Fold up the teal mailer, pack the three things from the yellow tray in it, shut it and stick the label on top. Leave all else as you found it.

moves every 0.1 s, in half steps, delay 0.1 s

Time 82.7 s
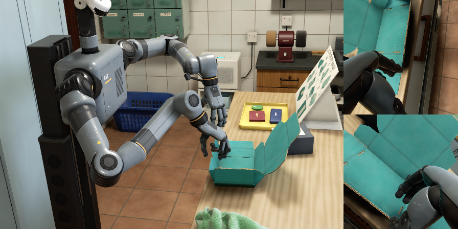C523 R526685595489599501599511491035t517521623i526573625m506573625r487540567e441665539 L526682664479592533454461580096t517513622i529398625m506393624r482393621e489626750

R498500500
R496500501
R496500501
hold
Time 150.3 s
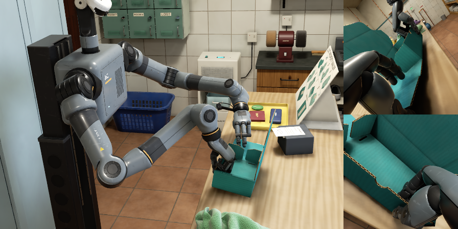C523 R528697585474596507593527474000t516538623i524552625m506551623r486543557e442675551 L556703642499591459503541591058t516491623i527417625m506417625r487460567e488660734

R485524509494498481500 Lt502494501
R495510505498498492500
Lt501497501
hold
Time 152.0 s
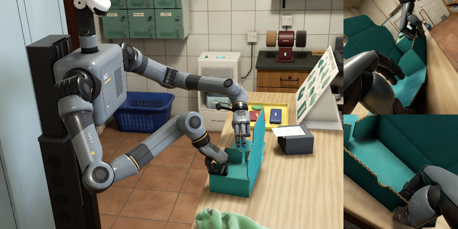C523 R526702586488599503596512473000t516538623i524552624m506550622r486543557e432678549 L555702642499591459503541591057t517490624i527417625m506417625r487460567e488660734

L505476487502506500500e519484494
L507454476502512500500
L507446466504510501500
L506448460506504501500t500499500
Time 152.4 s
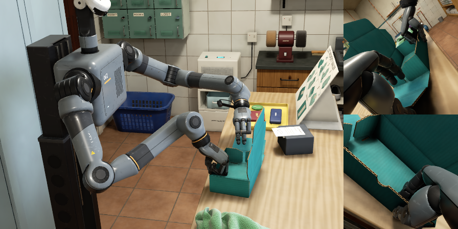C523 R526702586488599503596512473000t516538623i524552624m506550622r486543557e432678549 L556697640498591460507540591057t517491624i527417625m506417625r487460567e491657733

L504452456508502500500
R500520500 L501458453508500498500
L500462449508500498500
L499466445510500500500t500498500
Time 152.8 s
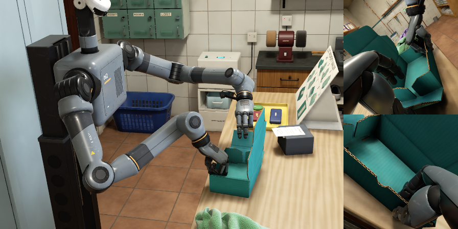C523 R526702586488599503596512473000t516538623i524551624m506550622r486543557e432678549 L556686631497594465509535593058t517491624i527417625m506417625r487460567e497653729

L496474442510500500500
L496482438510500500500
L495488436510500500500
L495494436510500498500t500497500e524482456
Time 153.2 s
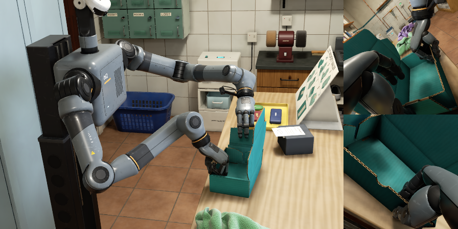C523 R526702586488599503596512473000t516538623i524552624m506550622r486543557e432678549 L555680619497596472509528596058t517491624i527417625m506417625r487460567e503649721

L495504436510500498500e521484453
L495510436510500498500e518490447
L498520439508500498500e512496449
L499530445506500499500
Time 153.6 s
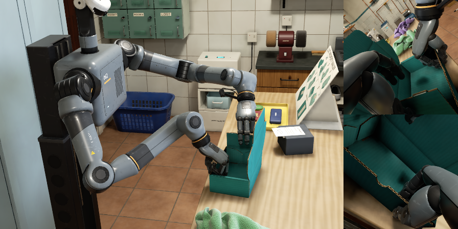C523 R526702586488599503596512473000t516538623i524551624m506550622r486543557e432678549 L553680605498598480509520598057t517490624i527417625m506417625r487460567e508646710

L497540456
L498538472t500496500
L506502499
L515466526
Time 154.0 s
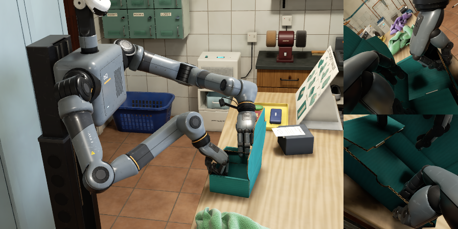C523 R526702586488599503596512473000t516538623i524552624m506550622r486543557e432678549 L552687596499599483510517598058t517491624i527417625m506416625r487460567e508647701

L520454549t500497500
L523458563
L527464576t500499500
L529474586498500498500t500502500i500497500m500497500
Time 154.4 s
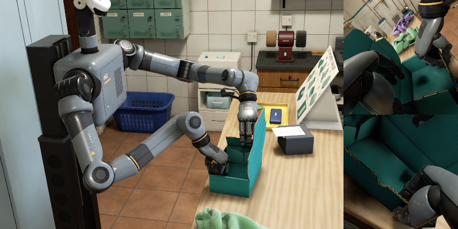C523 R526702586488599503596513473000t516538623i524552624m506550622r486543557e432678549 L555678606499598483509517598055t517488624i527417625m506416625r487460567e509644708

L527488586495502493500t500505500i500496500m500496500e482494565
L524502581491504485500t500506500
L523512575487506478500
L520522571484508473500
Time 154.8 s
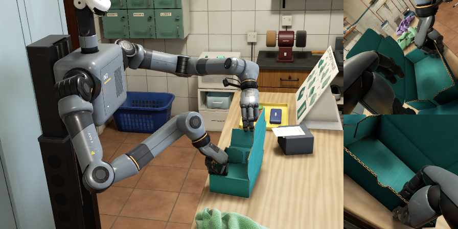C523 R526702586488599503596513473000t516538623i524551624m506550622r486543557e432678549 L560674624505597478512521597062t517492624i527414625m506413625r487460567e505644722

L520526569484508471500
L520528569482506471500
L520528569482506471500
L519526564484506473500
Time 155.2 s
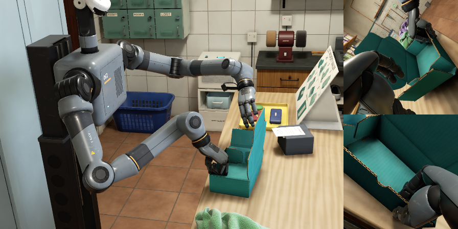C523 R526702586488599503596513473000t516538623i524551624m506550622r486543557e432678549 L565679639525590465523530593064t517494624i527413625m506413625r487460567e495649735

L513516536493504485500
L506508511499502496500
hold
L504502497
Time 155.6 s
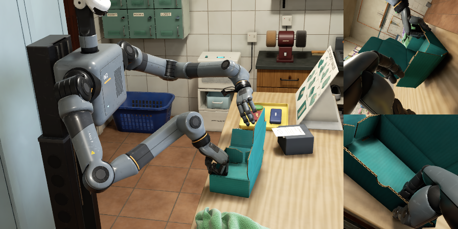C523 R526702586488599503596513473000t516538623i524551624m506550622r486543557e432678549 L567682648535584457530533589064t517494624i527413625m506413625r487460567e489653740

hold
hold
L505504497
hold
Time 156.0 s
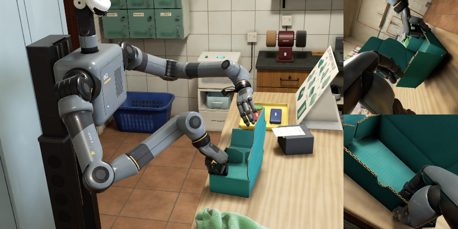C523 R526702586488599503596513473000t516538623i524552624m506550622r486543557e432678549 L567682648535584458530533590064t517494624i527413625m506413625r487460567e489653739

hold
L504502499
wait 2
R498520500 L503534493489502504500t500502500i500498500m500498500e495518493
L500560488479502508500t500501500m500499500
L496556480479500508500i500499500
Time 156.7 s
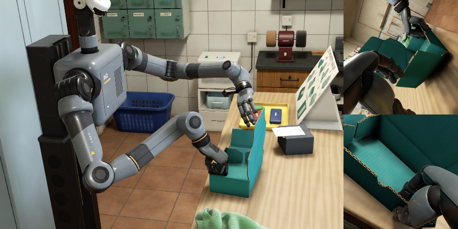C523 R526702586488599503596512473000t516538623i524552624m506550622r486543557e432678549 L568684647533583455530536588065t517494624i527413625m506412625r487460567e489654738

R496520501 L494534469485500505500
L489510457491500504500
L486496448495500503500
L483488446496500501500
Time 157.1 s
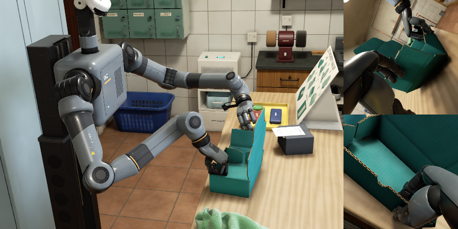C523 R526702586488599503596512473000t516538623i524552624m506550622r486543557e432678549 L566691640529578445528548583066t517495624i527412625m506412625r487460567e488661734

L483486446496500501500
L486490450496500503500
L486494452496500503500t500498500i500502500m500502500e509500486
L488504460496500501500t500495500r500500499e505502487
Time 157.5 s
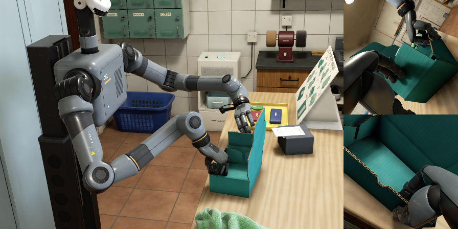C523 R526702586488599503596512473000t516538623i524552624m506550622r486543557e432678549 L562688629528577442527551581066t517495624i527412625m506412625r487460567e489663730

L489512465496500501500t501490500i500504500m500505499r500500497
L489518467494500501500t500499500i500499500m500501500r500500499
L492518469495500503500t500502500i500499500r500500501
L492518471
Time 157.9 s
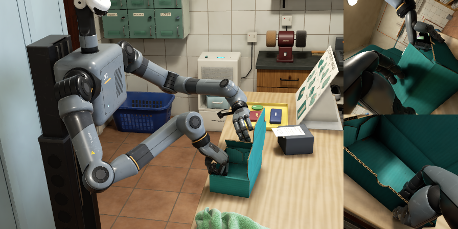C523 R526702586488599503596512473000t516538623i524552624m506550622r486543557e432678549 L559690620528575440527554580056t517488624i527415625m506415624r487460565e489664727

L493516473t500497500i500503500m500503500r500500501
L494516479505500497500t500496500i500502500m500502500
L497514484509500496500t501485499i499507500m500507499r500500498
L500514488513500495500t502473496i499513499m500513498r500500497
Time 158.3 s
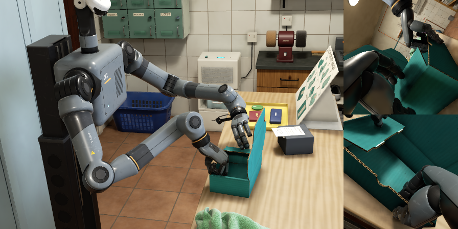C523 R526702586488599503596512473000t516538623i524552624m506550622r486543557e432678549 L556693615527575440527554580056t517489624i527417625m506416625r487460567e490666724

L500514488517500495500t502473494i499514498m500514497r500500497
L500512492519500492500t502474492i499518497m500515496r500500497
L498510492519500492500t499512502i500500501m500498502r500500502
L498510490519500492500t499517503r500500503
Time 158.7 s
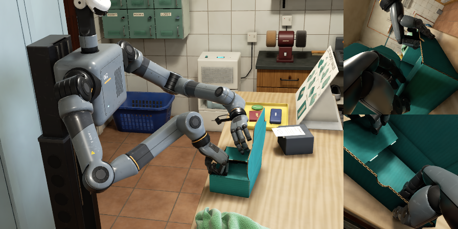C523 R526702586488599503596512473000t516538623i524552624m506550622r486543557e432678549 L556696614531580449529543585022t517468621i526428624m506431622r487460564e492663724

R496520501 L498512488521500494500t500512503i500496501m500496503
R496520501501500504500 L501514494519500494500t500498500i500503499r500500501e518480496
L504512497517500495500t501489499i500506499m500504499r500500498
L502514502517500495500r500500497
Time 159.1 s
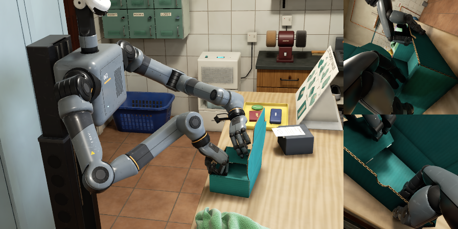C523 R526702586488599503596512473000t516538623i524552624m506550622r486543557e432678549 L556697612535585460531529590037t517480624i526425625m506428625r487460566e496659723

R496520501 L502512502517500493500r500500497
L502512500517500495500
L502510498515500495500
L502512498515500495500t500498500i500503500m500501500
